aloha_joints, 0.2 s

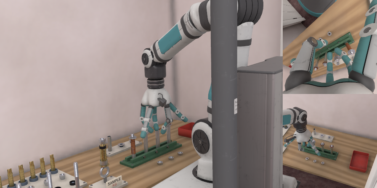R joints 19 -18 134 0 63 -15, 353 -98 953, 0 0 -100, 100 -6 0, 30, tips 0 -23 147, 113 -37 129, 13 19 147, -14 19 146, -112 -36 130. Torso joints 538. Camera -417 850 1337, 65 -73 -20, -76 -65 -5
[0.327, -0.307, 2.347, 0.001, 1.102, -0.270, 0.19, 0.000, -0.023, 0.147, 0.113, -0.037, 0.129, 0.013, 0.019, 0.147, -0.014, 0.019, 0.146, -0.112, -0.036, 0.130, 0.538]

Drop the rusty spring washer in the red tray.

[0.342, -0.297, 2.333, 0.001, 1.106, -0.285, 0.19, 0.000, -0.022, 0.147, 0.112, -0.036, 0.130, 0.014, 0.019, 0.146, -0.014, 0.019, 0.146, -0.114, -0.037, 0.128, 0.538]
